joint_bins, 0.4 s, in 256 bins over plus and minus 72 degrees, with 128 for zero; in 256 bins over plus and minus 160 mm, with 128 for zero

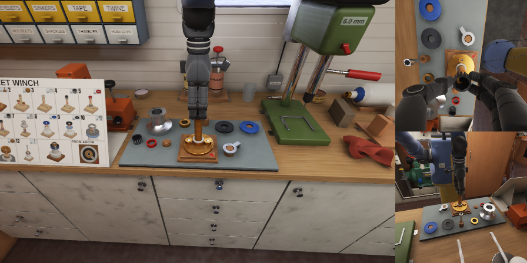R joints 133 13 -110 110 -66 37 1, 621 78 191, -2 0 -100, -99 -10 2, 30, tips 0 -27 176, 15 26 178, -15 25 178. Torso joints 549. Camera 140 10 498, 77 11 -63, 14 -99 0

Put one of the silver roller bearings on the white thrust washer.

123 128 127 131 130 122 131 25 128 128 128 128 128 128 128 128 128 128
